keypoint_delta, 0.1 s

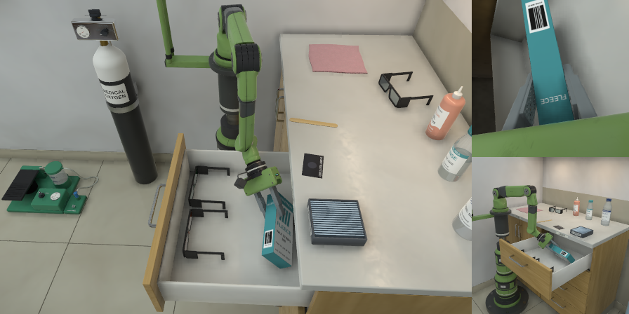R 106 839 542, 36 54 -76, -76 64 10, 38. Camera 898, -1 73 68, 100 1 0

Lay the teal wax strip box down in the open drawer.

R499500501531474495470526504
